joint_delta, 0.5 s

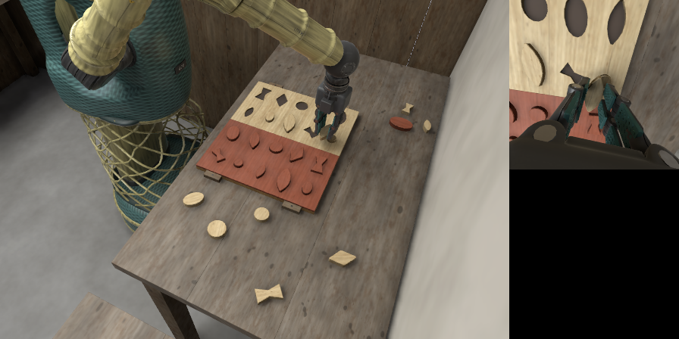R joints 140 9 32 101 -35 -52 139, 729 -27 75, 0 -1 -100, 100 -9 0, 27. Torso joints 476. Base. Camera 906 -813 852, -29 55 -78, 88 47 0

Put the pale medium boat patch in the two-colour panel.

R458433549433511487489474 T499 B500500500
